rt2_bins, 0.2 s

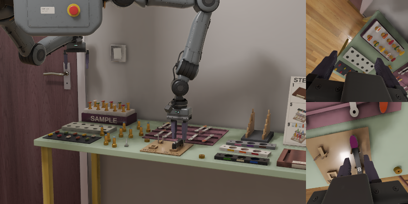R -9 -474 50, 0 -1 -100, -50 -87 1, 34. L 533 -44 283, 0 0 -100, 0 -100 0, 94. Base. Camera -1977 -113 582, 97 -12 -19, -13 -99 0

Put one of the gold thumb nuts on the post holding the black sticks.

0 117 122 135 128 128 171 164 128 128 128 128 128 128 0 128 128 128
